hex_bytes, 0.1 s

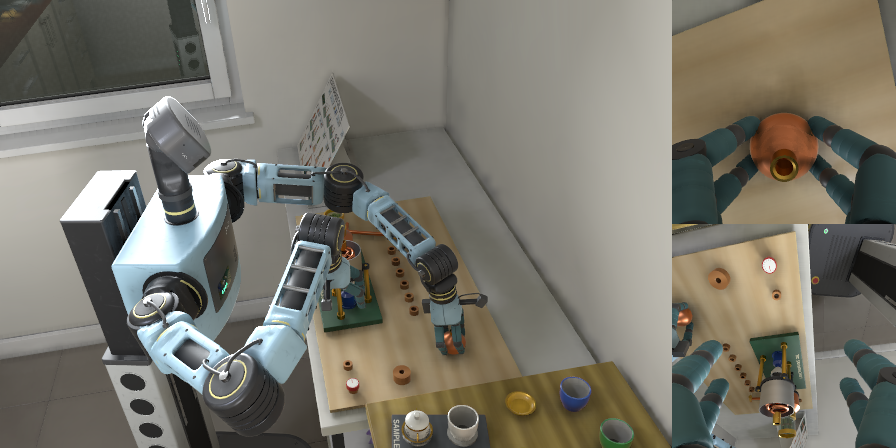R -75 851 972, 0 94 34, -100 0 1, 99, tips 19 -58 131, 19 57 131, -19 58 131, -19 -58 131. L 181 1076 1055, 17 98 -4, -19 0 -98, 37, tips 19 26 130, 19 -27 130, -19 -27 131, -19 28 131. Base. Camera 1110, -4 57 82, 100 8 0

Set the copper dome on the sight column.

8008008008008008001D18008008008008008008008008008008008008017E078A7FD7FB81DCE1800800800800800800800800800800800800800800800
